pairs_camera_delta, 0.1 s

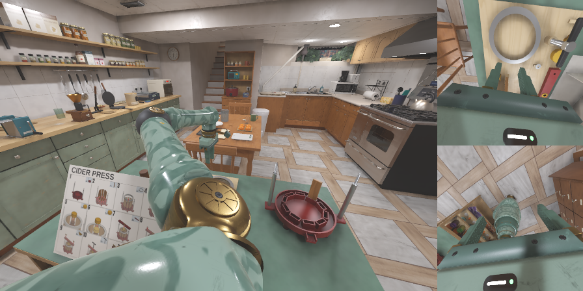R 262 465 -300, 0 90 44, -51 38 -77, 110. L -43 65 767, 0 91 42, -38 39 -84, 36. Base. Head 86 25. Camera 563, 0 -90 -43

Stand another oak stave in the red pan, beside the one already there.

R: position x=+0 y=+0 z=+0 | L: position x=-65 y=-6 z=+19 rotation rx=+0.0 ry=-3.8 rz=-1.2 | base forward=+0 left=+0 turn_left=+0.0 | head pan=-0.1 tilt=+0.0
